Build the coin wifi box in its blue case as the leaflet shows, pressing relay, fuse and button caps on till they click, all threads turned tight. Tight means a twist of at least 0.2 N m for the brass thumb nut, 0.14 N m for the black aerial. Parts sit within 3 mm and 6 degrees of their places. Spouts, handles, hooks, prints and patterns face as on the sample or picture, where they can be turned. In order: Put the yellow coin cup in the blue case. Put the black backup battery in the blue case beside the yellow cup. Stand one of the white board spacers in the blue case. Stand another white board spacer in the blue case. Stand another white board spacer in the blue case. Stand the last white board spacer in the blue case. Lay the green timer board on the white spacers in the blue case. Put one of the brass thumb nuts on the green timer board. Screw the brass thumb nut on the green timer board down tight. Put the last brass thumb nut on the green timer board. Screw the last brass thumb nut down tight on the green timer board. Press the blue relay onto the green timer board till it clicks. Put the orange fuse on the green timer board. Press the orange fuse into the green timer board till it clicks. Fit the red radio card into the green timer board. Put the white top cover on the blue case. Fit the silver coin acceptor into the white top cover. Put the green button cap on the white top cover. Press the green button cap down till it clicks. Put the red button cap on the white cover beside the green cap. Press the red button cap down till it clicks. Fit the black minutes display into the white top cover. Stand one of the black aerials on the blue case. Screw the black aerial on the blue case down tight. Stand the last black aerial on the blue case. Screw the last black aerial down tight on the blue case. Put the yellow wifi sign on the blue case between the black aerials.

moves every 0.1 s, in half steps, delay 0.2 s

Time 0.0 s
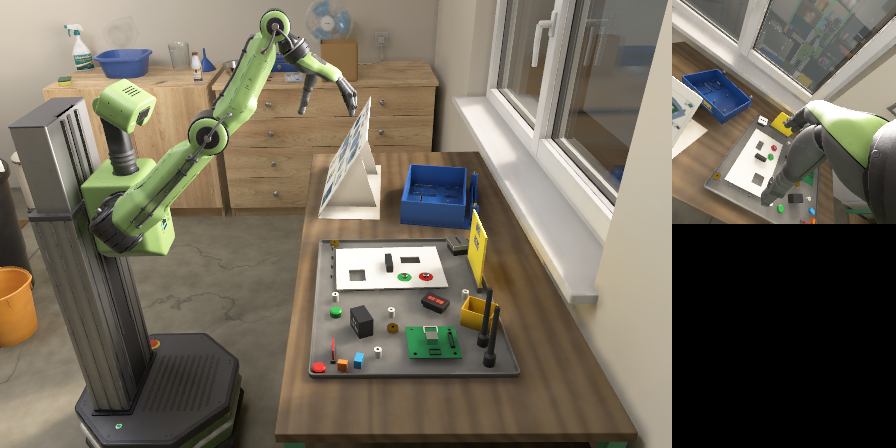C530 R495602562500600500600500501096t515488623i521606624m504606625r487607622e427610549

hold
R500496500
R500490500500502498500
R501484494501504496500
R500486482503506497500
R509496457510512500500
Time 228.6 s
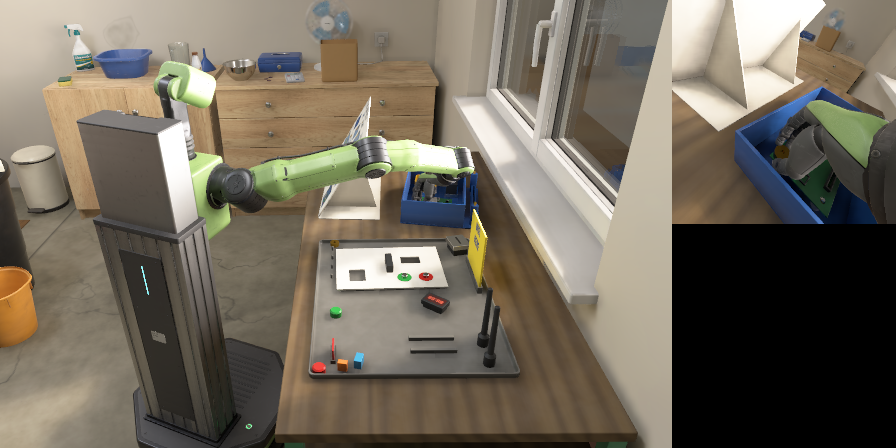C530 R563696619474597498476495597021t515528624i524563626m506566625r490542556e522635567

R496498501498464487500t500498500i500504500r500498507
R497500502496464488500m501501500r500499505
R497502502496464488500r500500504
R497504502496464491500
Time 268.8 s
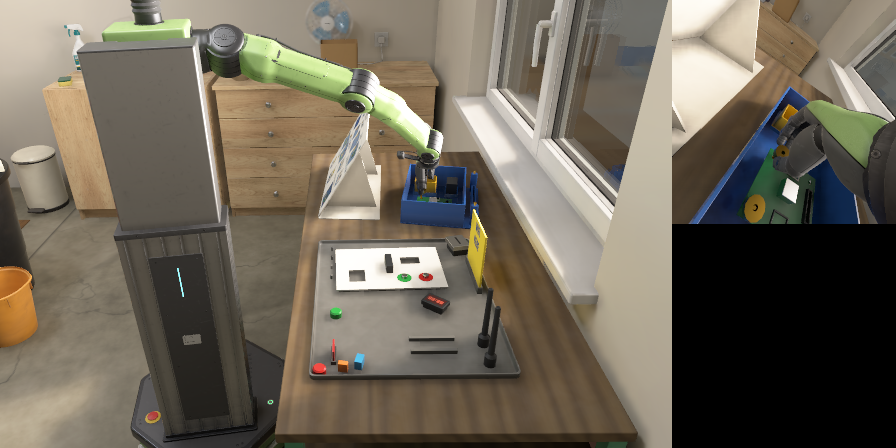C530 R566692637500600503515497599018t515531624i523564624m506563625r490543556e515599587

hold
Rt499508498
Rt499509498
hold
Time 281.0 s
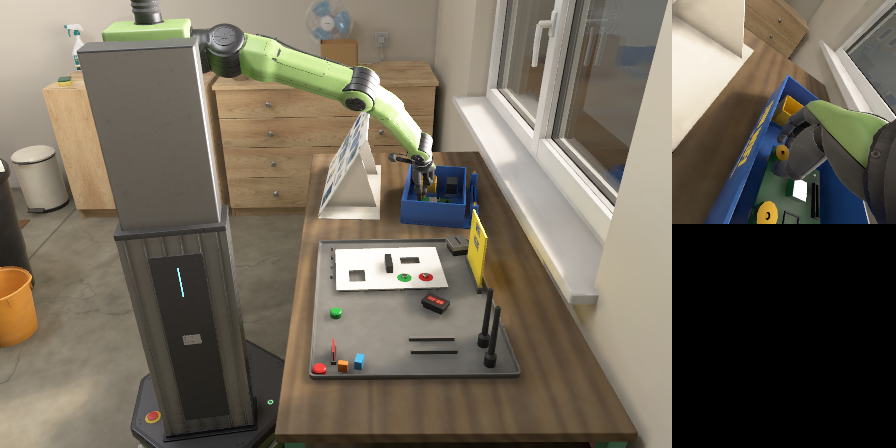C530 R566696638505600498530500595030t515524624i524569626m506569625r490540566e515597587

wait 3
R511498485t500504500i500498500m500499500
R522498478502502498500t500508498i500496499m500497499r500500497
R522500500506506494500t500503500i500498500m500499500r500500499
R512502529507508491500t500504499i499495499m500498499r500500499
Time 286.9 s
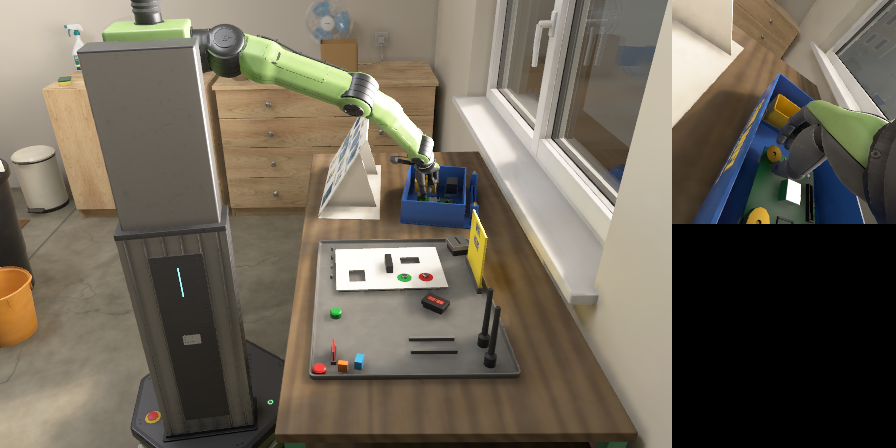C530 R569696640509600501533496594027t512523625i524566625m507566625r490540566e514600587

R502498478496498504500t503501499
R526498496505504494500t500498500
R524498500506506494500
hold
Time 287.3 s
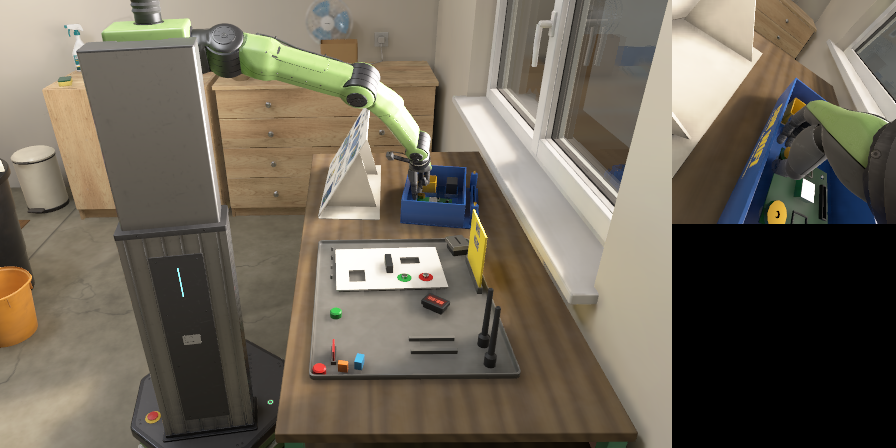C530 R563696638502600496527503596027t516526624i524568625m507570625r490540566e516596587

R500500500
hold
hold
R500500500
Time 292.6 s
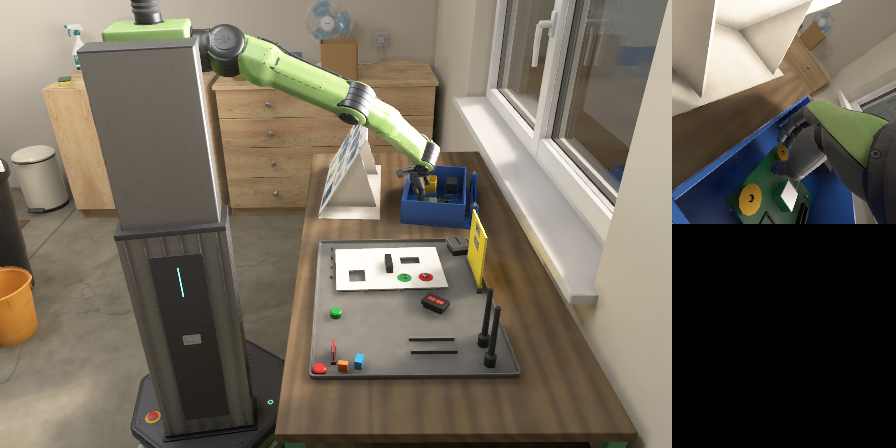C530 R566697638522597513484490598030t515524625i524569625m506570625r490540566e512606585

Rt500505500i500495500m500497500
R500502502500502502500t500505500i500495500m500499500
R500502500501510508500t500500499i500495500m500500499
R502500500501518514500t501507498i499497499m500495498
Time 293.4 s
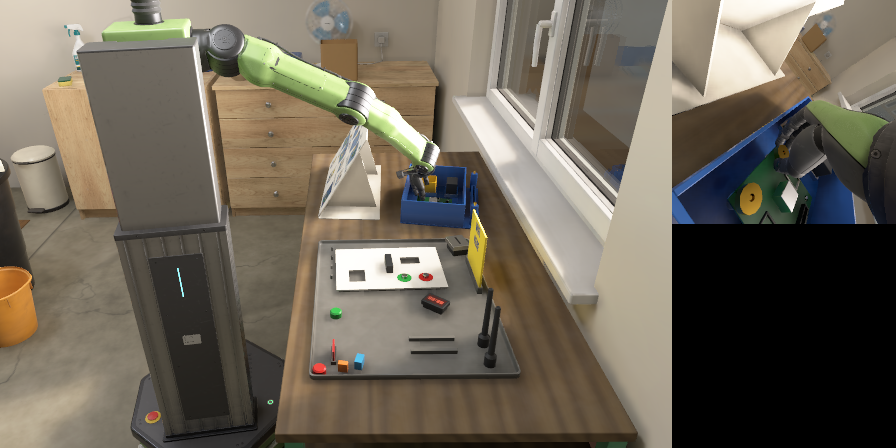C530 R566697638520597513488490599018t513530624i524561625m507565625r490540566e512606585

R504496502497528518500r500500497
R504496502497530516500t508530488
R504496502497530514500i496487495r500500497
R504496502497530512500
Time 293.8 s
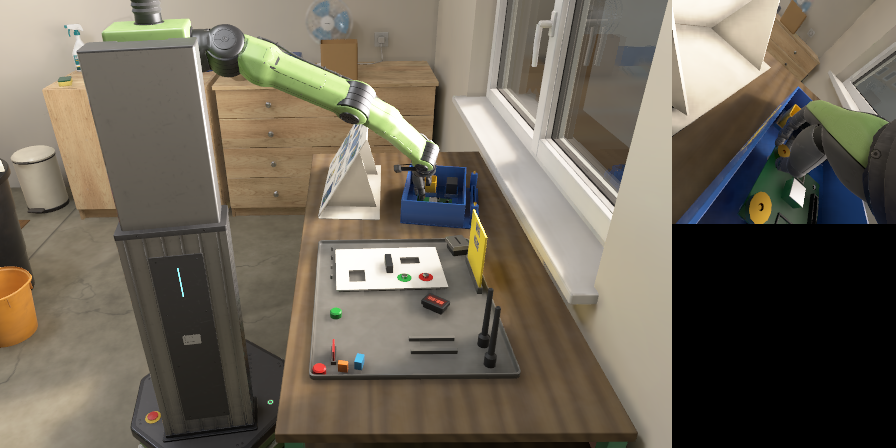C530 R566697637509599509509490599015t511532624i525560625m506564625r490540562e512605585

R504496502495530512500t509529488i496486495r500501497
R504496502495532510500
R504498502493532509500
R504496502492532505500t510530487i497486494r500501498
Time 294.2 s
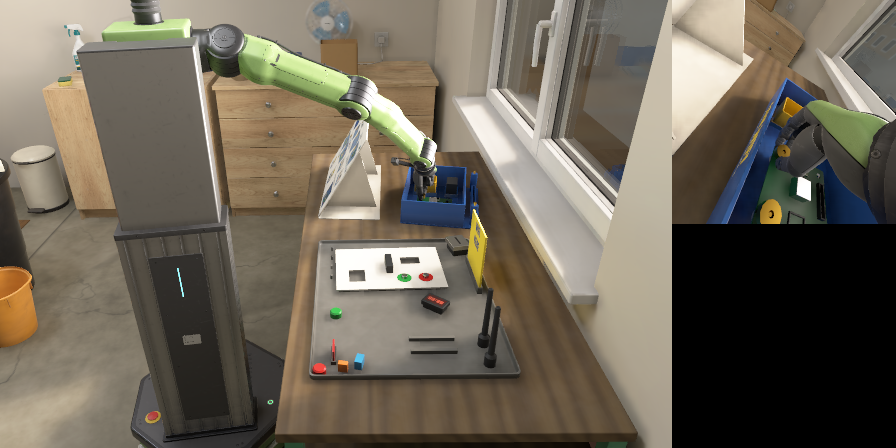C530 R566697638501600505530495595015t511532624i524561625m505564625r490541559e514602585

R504498500492532503500
R504498500494534500500
R504498500496534500500
R504498498496530498500
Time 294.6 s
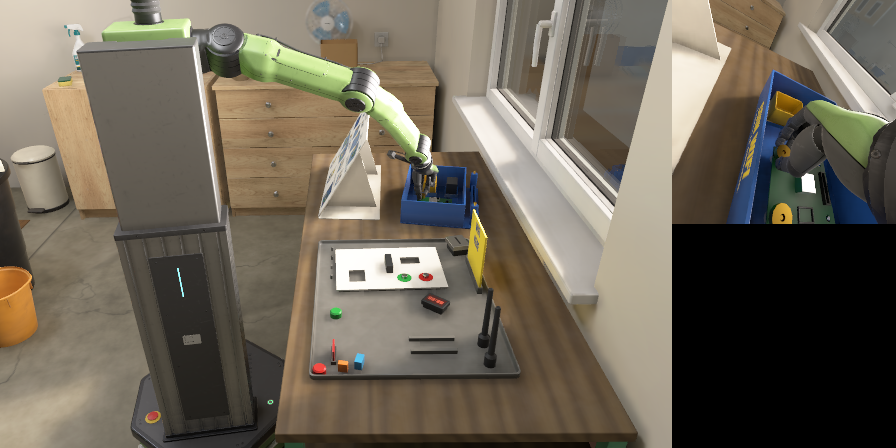C530 R566697638497600501551501586015t511532624i524560625m505563625r490542556e515597587

R504498498498518498500
R504498496498508498500t512531487r499501500
R504498496
hold
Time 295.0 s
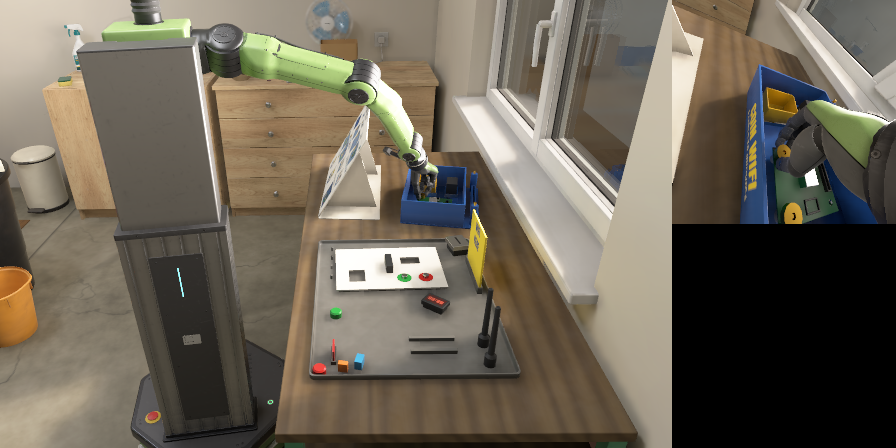C530 R566697638497600500566502575015t510531624i524559625m505563624r490542556e516593588

Rt511524491i498490496m500489496
R504498496500498500500t504508498i499497499m500496499
R504498496500492502500t500499500i500501500m500501500
R504498496500490502500t500498500i500502500m500502500
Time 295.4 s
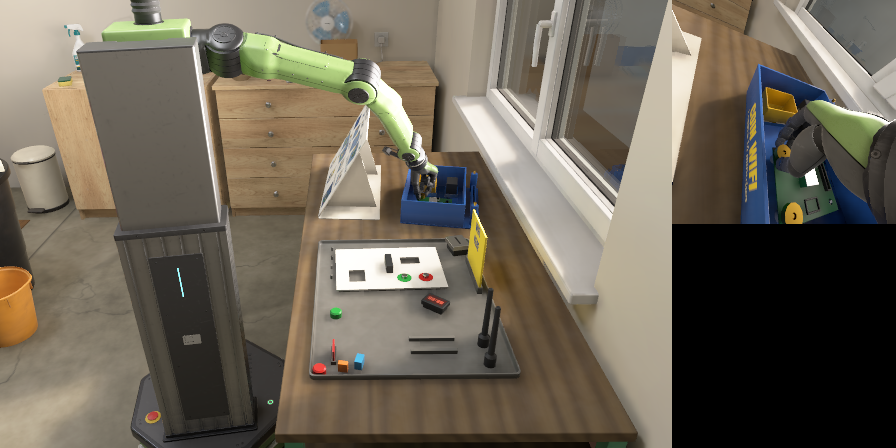C530 R566697638497600499566502575015t510531624i524559625m505563625r489543556e516593589

R504498496500488500500t500497500i500503500m500503500
R504496496500480502500t500497500i499504500m500504500
R502494496502472502500t502494500i499507500m500505500r501498504
R500496498506466500500t504496500i499507500m501502500r501497506
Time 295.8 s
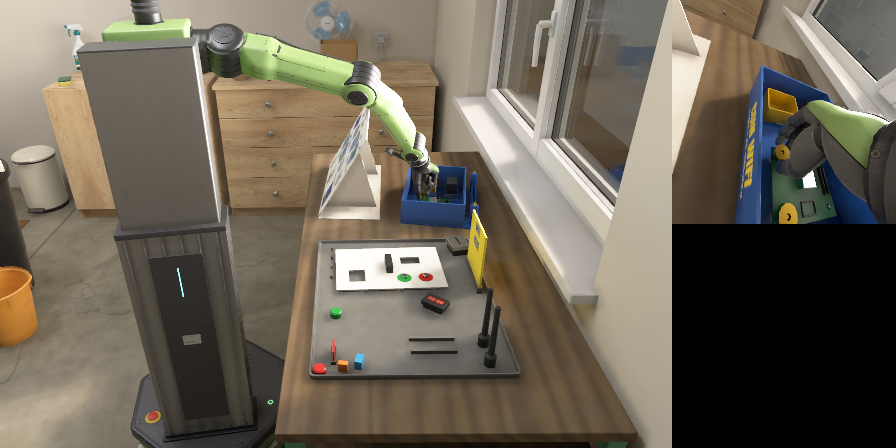C530 R566697638497600500560502580022t510528624i525564625m505566625r489543556e516594588

R498498498508464495500m501501500r501498507
R496498498509462491500i500501500r500499506
R496498498509464487500t501500500
R496500498507464485500t501500500r500500503
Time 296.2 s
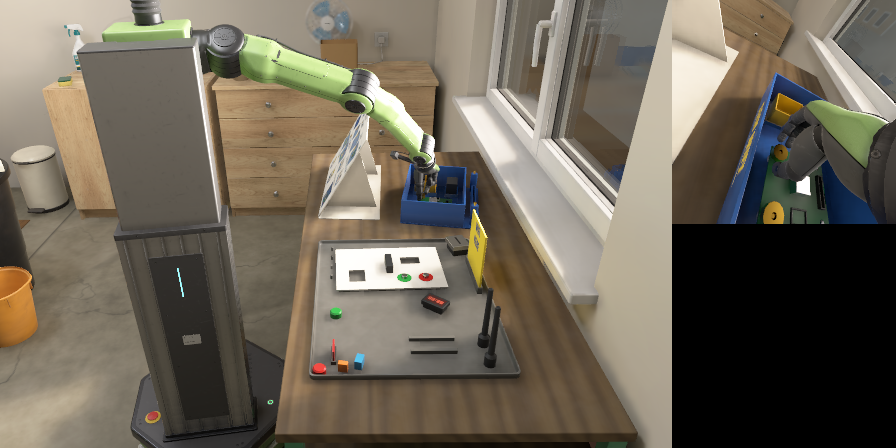C530 R567696637498600503538498592031t514524624i524571625m506569625r490540562e515599587

R496500498505466484500
R498502498505466482500
R498502500504466480500
R496504498502468478500
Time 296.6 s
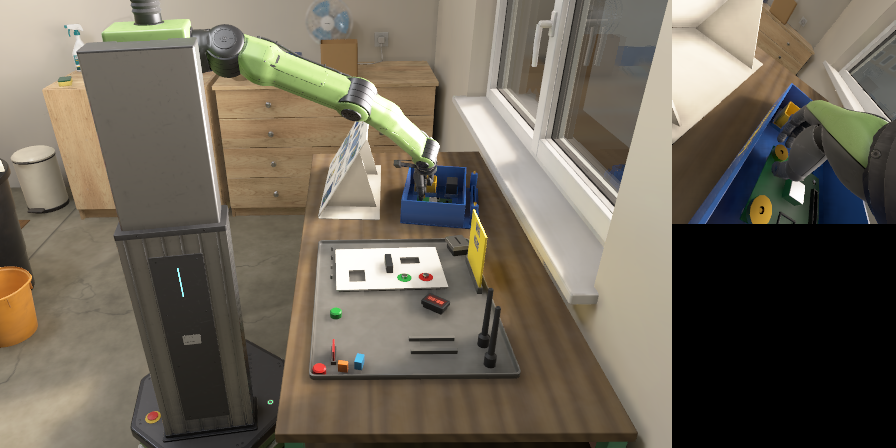C530 R566696638507599508513491599031t515524624i524570625m506569625r490540566e513603586

R494504498500468478500
R494504498500470478500
R496504500500474480500t500504500i500497500m500497500
R498502498499484488500i500496500m500496500
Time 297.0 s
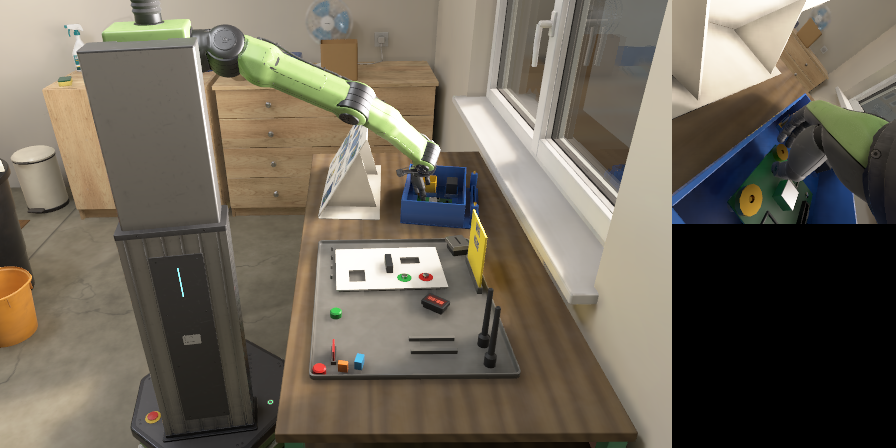C530 R566697638520597513487490599031t515524624i524570625m506569625r490540566e512606585

Rt500504500i500496500
Rt501504500i500496500m500496500
R500500502500502502500i500496500m500496500
R500500502500510506500t501504500i500496500m500501500
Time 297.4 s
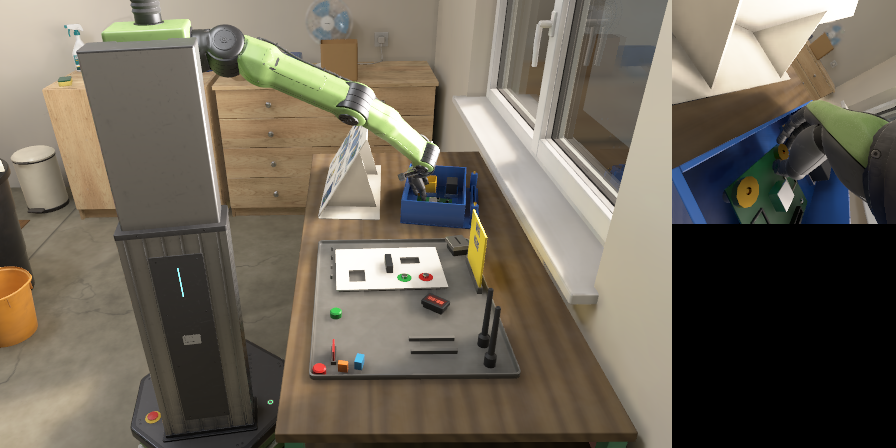C530 R566697637526595515477491597024t514527624i524566625m506566625r490540566e512606585

R502500500501518512500t501500500i499500500m500499500
R502500500501524516500t502512497i499496499m500495498r500500498
R502498500501526518500t503522493i498490497m499489496r500500497
R502498502499528518500t504526490i498487495m499487495
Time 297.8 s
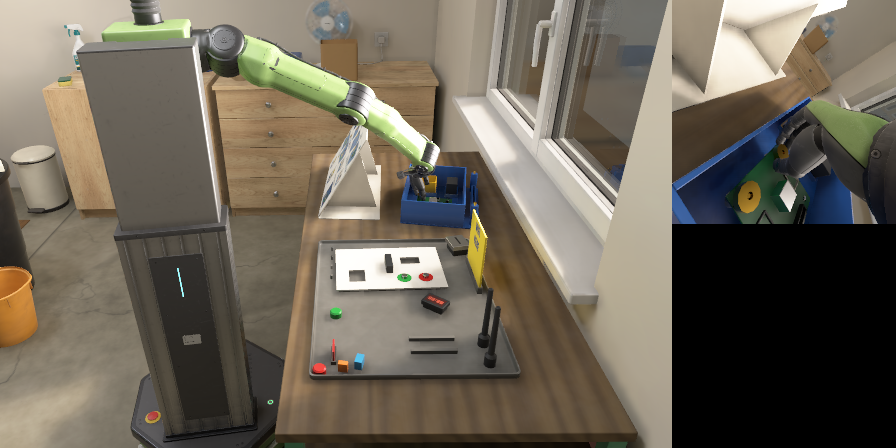C530 R566697638522597513486490598021t514529624i524565625m506565625r490540566e512606585

R502496502499528518500t505525490i498487495r500500497
R502496502499528516500t507527489i498486495m500487494r500500497
R502496502499528516500
R504496502497530514500r500500497
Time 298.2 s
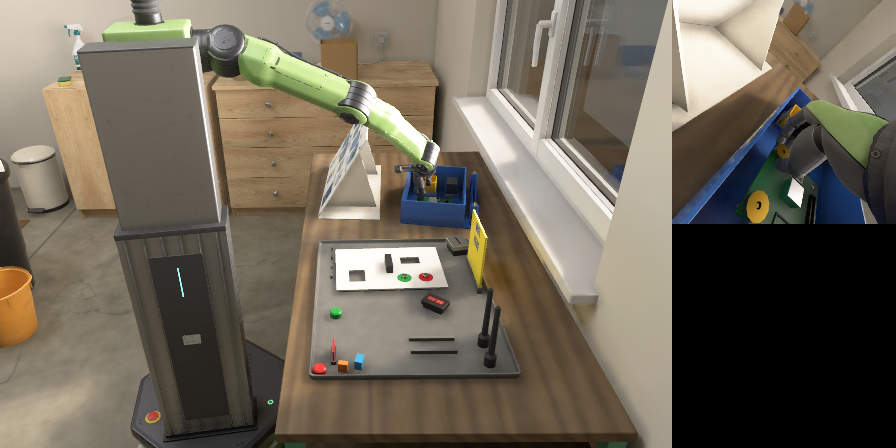C530 R566697637511599509507490599016t511532623i524563625m506564625r490540562e512605585

R504496502495530514500t510527489i498488496
R504496502495530512500t512527489r500501497
R504496500495532510500
R504498500493532509500
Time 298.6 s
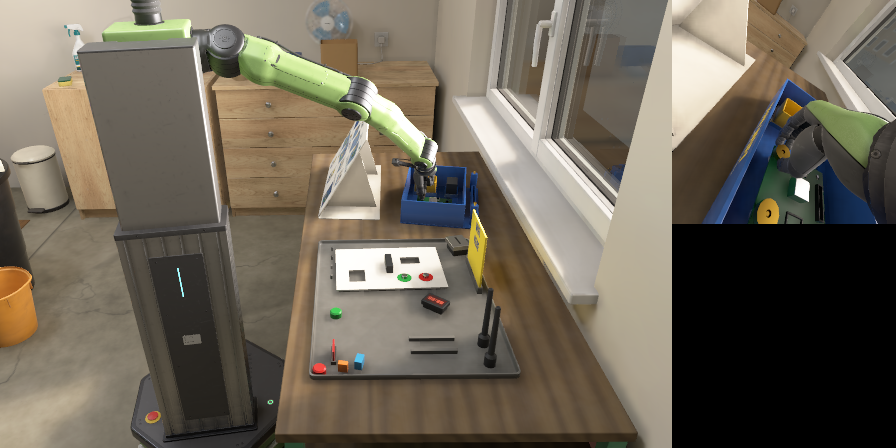C530 R566697638501600506528494596016t509531623i524561625m507564625r490540559e513603585

R504498500492532505500i497490496m498485494r500501498
R506500500492534503500
R506500498494534500500
R504500498496532498500
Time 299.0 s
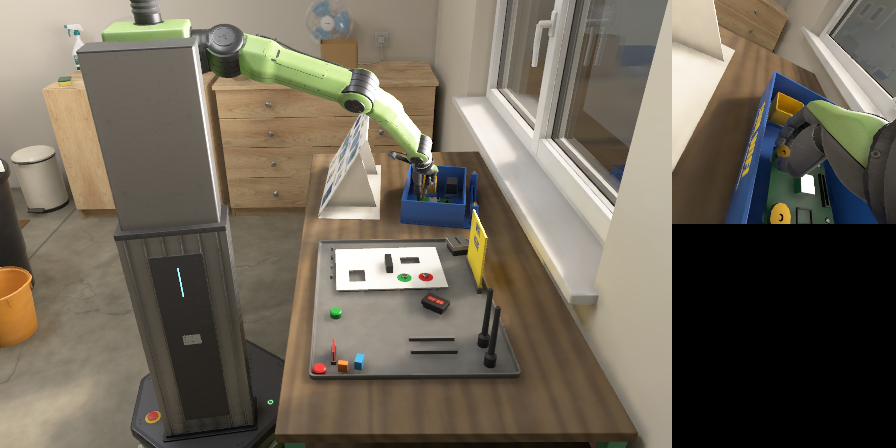C530 R566697638496600502548500588015t512532624i524560624m506565625r490542557e515598586

R504500498496530496500t511527488r499501500
R506500498498520498500
R506500496
Rt513527489
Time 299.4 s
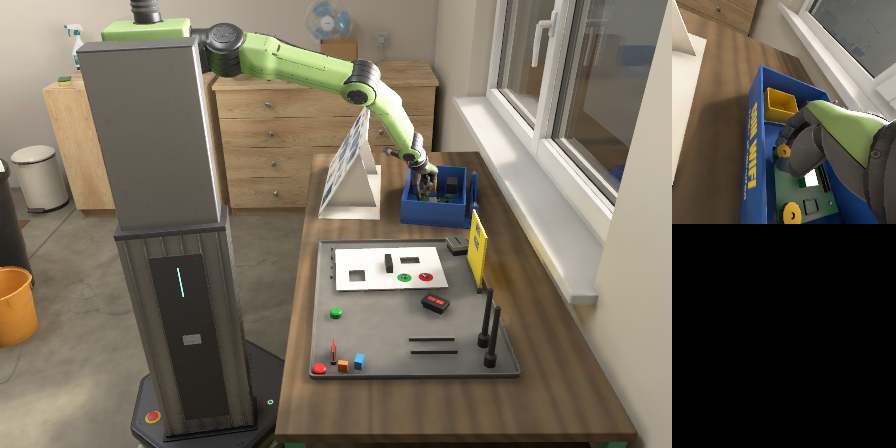C530 R566697638497600500565502576015t510532623i524560624m505564625r490543556e516594588

R506498496498502498500
hold
Rt514528488
Rt511521492i498493497m500489495
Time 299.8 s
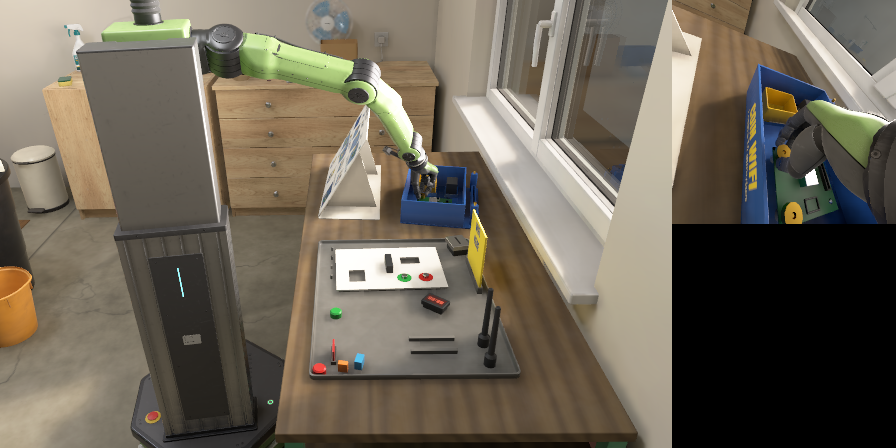C530 R566697638497600499566503575015t511532623i524560624m505564625r489543556e516593589

R506500496500498500500t504507498i499498499m500496499
R506500496500492500500t499499500i500501500m500501500
R506498494500490500500t500498500i500502500m500502500
R506498494500488500500t500497500i500503500m500503500
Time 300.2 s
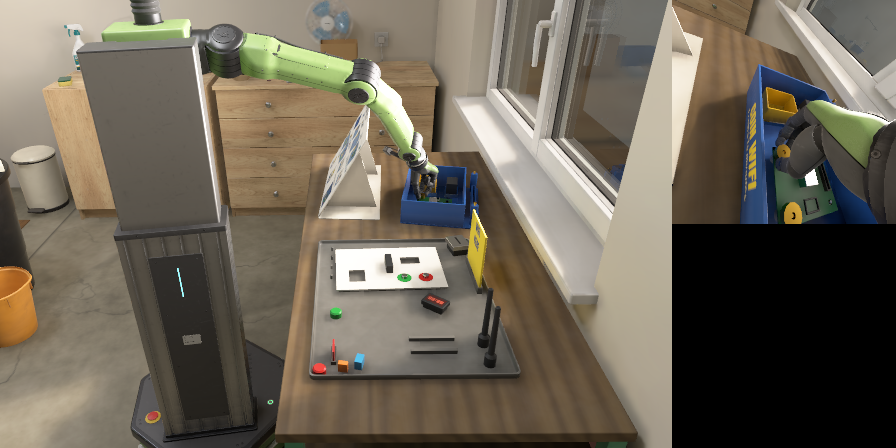C530 R566697638497600499565503576016t511531623i524560624m505565625r489543556e516593589

R506496496502480500500t500497500i500504500m500504500
R502494496504472502500t502494500i499505500r500498504
R500496496506466500500t503496501i499506501r500499505
R498498498508464495500t503497501i499504501m501501501r500499505
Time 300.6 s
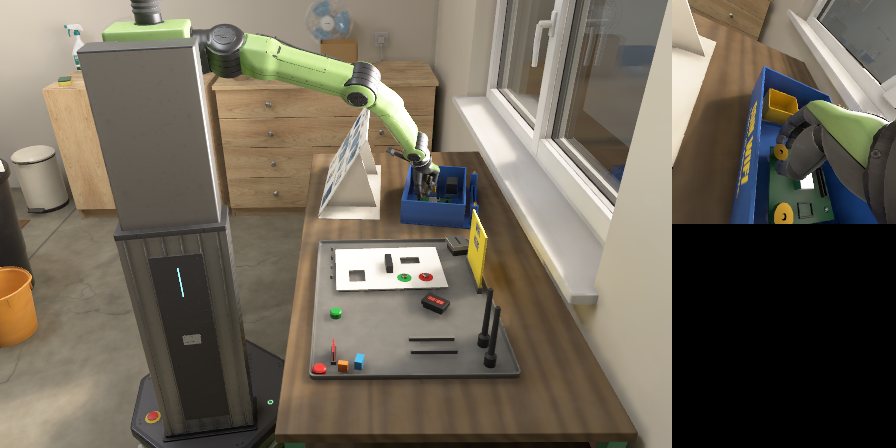C530 R567696638496600500555502583024t511527623i525565624m505568625r489543556e516595588

R498498500509464491500t502499501i500501501r501499506
R498500500507464487500m501500500
R496500498507464485500r500499504
R496500498507464483500
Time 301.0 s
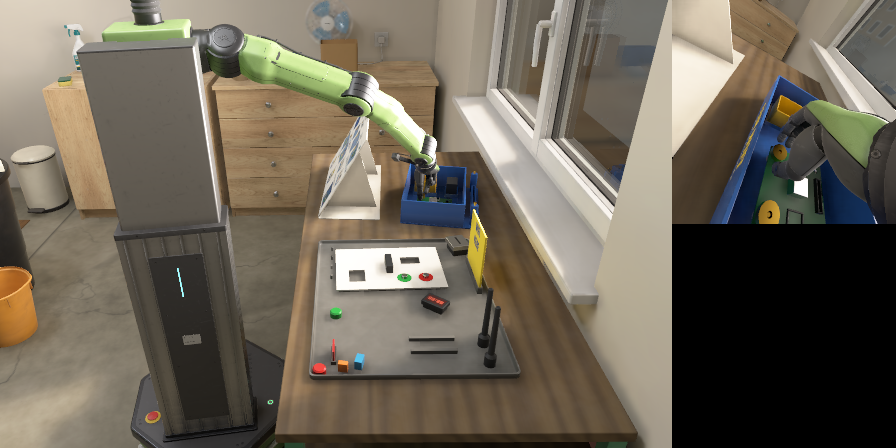C530 R567696637500600505532496595031t514523624i524570626m506570626r490541563e514600586

R496500498505466482500r500500501
R496502500502466480500
R496504500502468478500
R494506498500468478500
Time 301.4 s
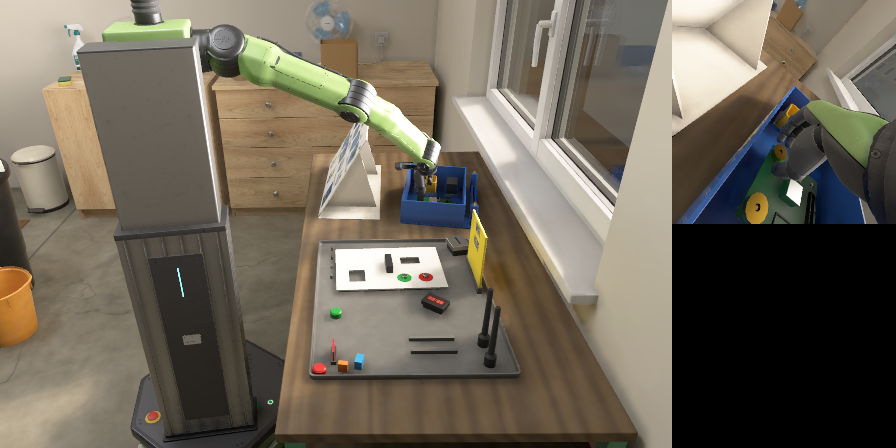C530 R566696638511599510506490599031t514523625i524569626m507570625r490540566e513604586

R496504498500470478500
R496502498500474480500t501505500i500494500m500496500
R498502498499484488500t501506500m500495500
R498502500i500493500m500495500
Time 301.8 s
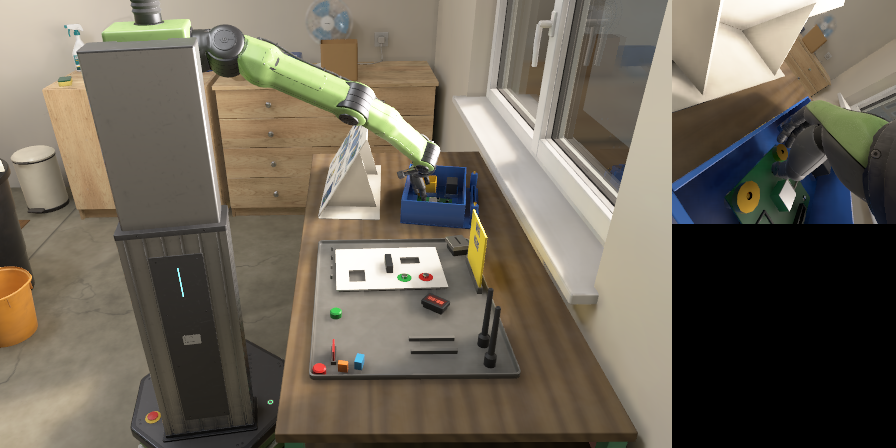C530 R566697638524596514482490598031t514524625i524569626m507570625r490540566e512606585

Rt500505500i500498500m500495500
Rt500505500m500501500
R502500500500510506500t501506498i499494498m500498499
R502500500501518514500t502517494i498488496m499492496r500500498
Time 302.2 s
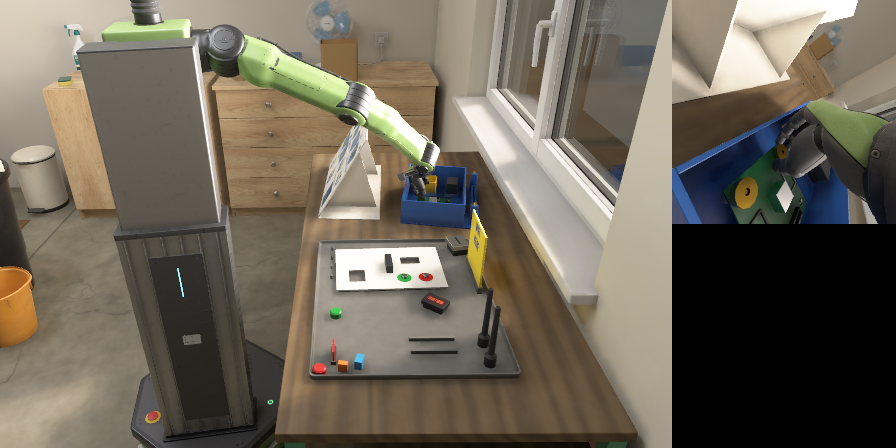C530 R566697638526595515477491597020t515529625i524564626m507564626r490540566e512606585

R502500500501524518500t504527489i497483494m499486494r500500497
R504498500501528518500t503522492i497486495m499490496
R504496500499528518500t504520493i498487496r500500497
R504496500499528518500t506522492i497485495m500490496r500500497
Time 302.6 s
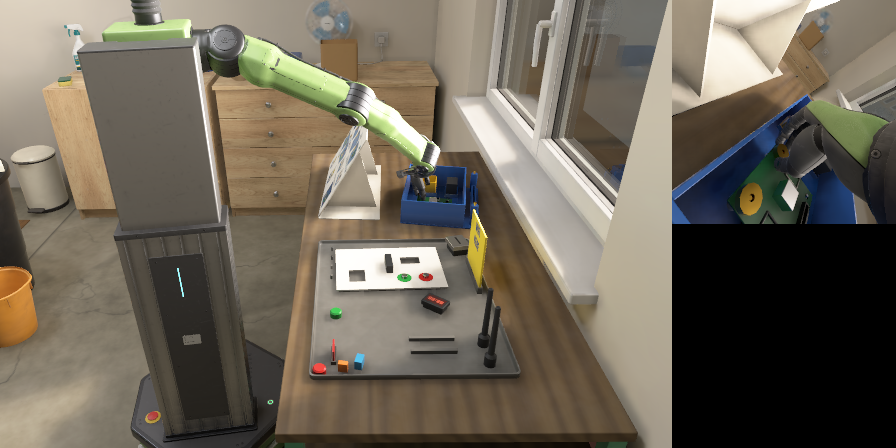C530 R566697638519597512491489599016t513531624i524563626m506563624r490540564e512606585

R504496502499528516500t507525490i497484494m500489495
R504496500497528516500t508528489i496483494m500487495r500500497
R504496500497530514500
R504496500495530514500t510528489r500501497
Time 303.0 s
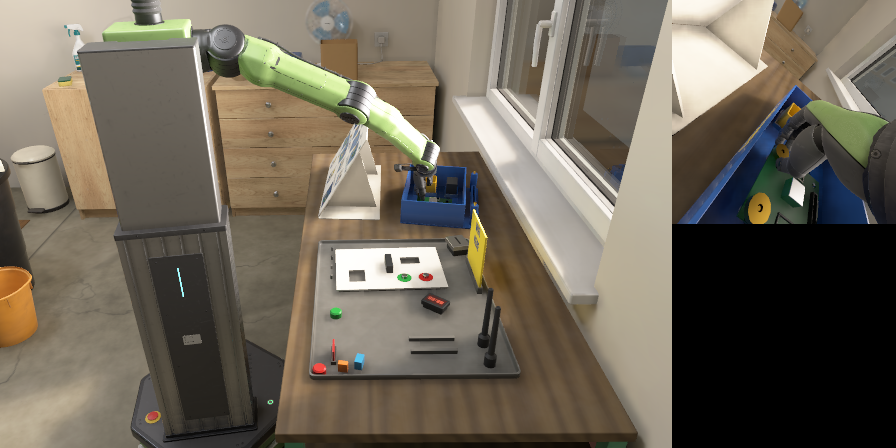C530 R566697638508599509512490599015t511532623i525562625m506563624r490540561e512605585

R504496500495530512500t512528489
R504498500495532510500
R504498498493532509500t514528488m498486494r500501499
R504498498492532505500t516529488
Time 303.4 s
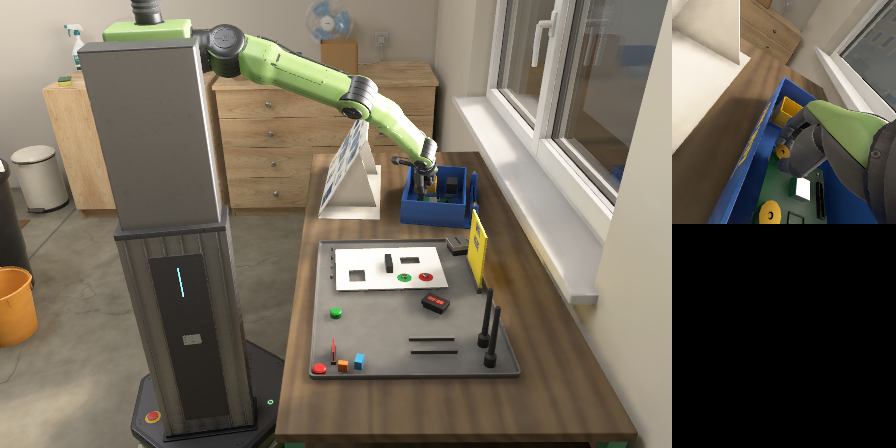C530 R566697638500600505533495594015t508532623i524561625m507563625r490541557e514602586

R504498498492534503500
R500498498494534502500t517528488i497484493m500488495r500501499
R500498498494532500500
R498498498496530498500t518528488i496482493m500490496
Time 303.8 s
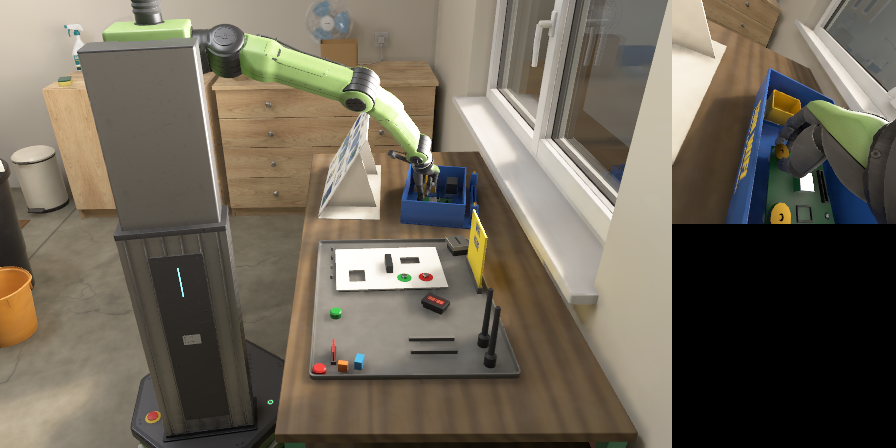C530 R567697638497600501553501585013t507533623i525561626m505560624r490542557e515598587

R498498498498520498500
Rt519528488i494482493
hold
Rt521528487
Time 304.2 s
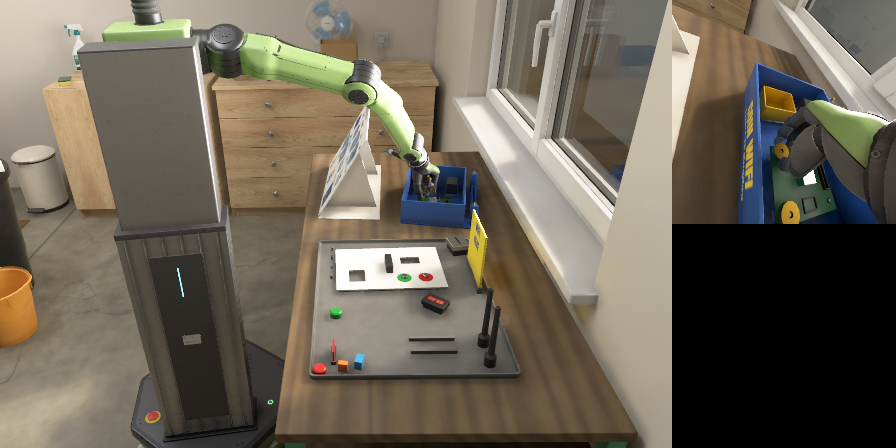C530 R567697638497600500567502575013t508533623i527561625m506561624r490543556e516594588

Rt516522492i496486495m500492497
R500498498498498498500t506508498i499495499m500497499
R502498498498494498500t493501499i501501500m500500499
R502500498498492500500t493499499i500502500m500501500
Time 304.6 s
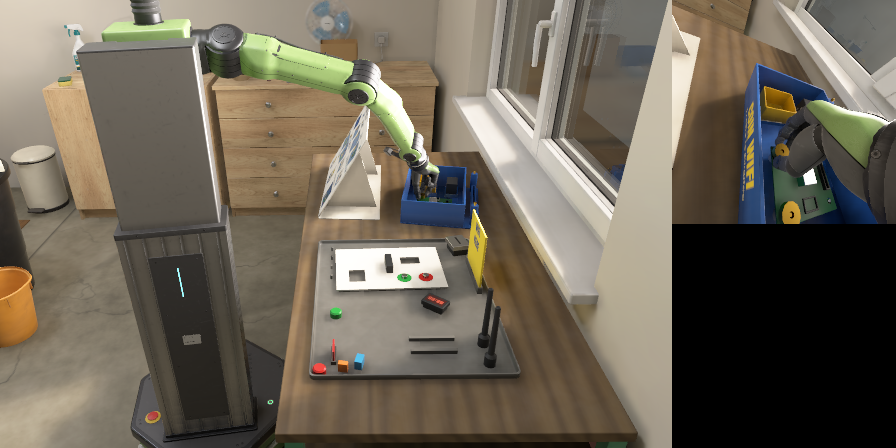C530 R566697638497600500566502575015t515531624i525562626m506562625r490543556e516594588

R502500498500492500500t495498499i500503500m500503500
Rt497497500i500504500m500504500
Rt502492500i499507499m500509500r500498504
Rt505494501i498507499m500505501r500497506
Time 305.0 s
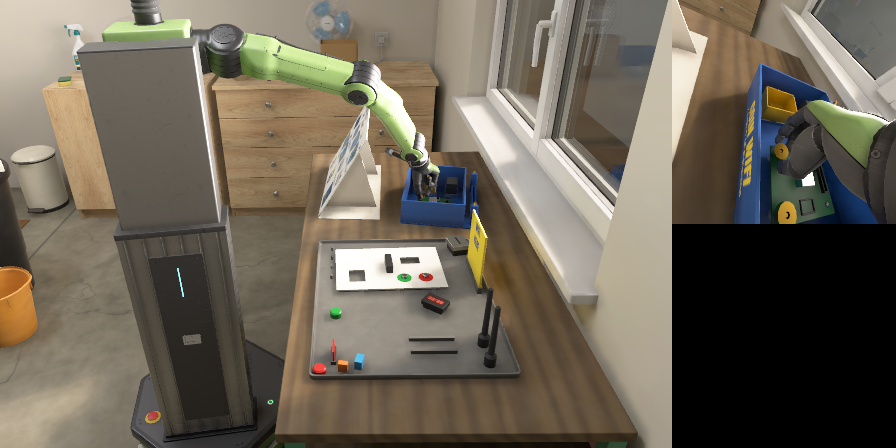C530 R567697637498600499562502578020t508529623i526565626m506564625r490543556e516594588

Ri498504500r500497507
Rt504499500i499500500m501500500r500499506
Rt502500500
Rm500501500
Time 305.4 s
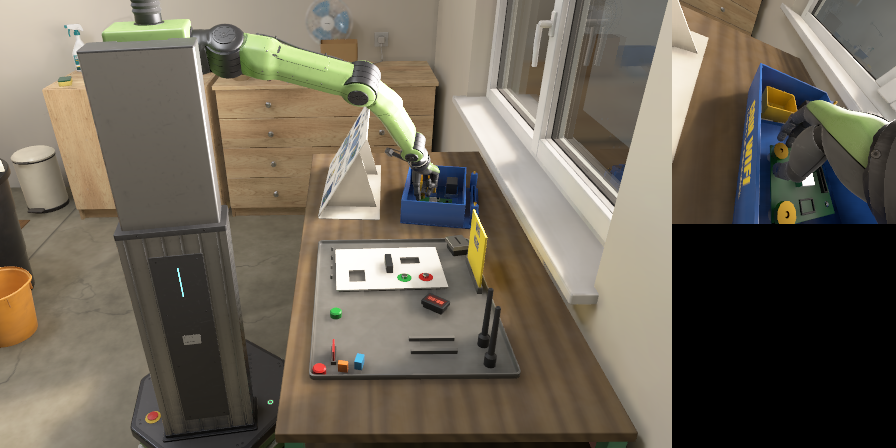C530 R567697637498600499562502578033t513523624i524572625m506570625r490540562e516594588

Rr500500501
Rt501500500
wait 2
R500486500496498504500
R502476502493498509500
R502466504491496515500
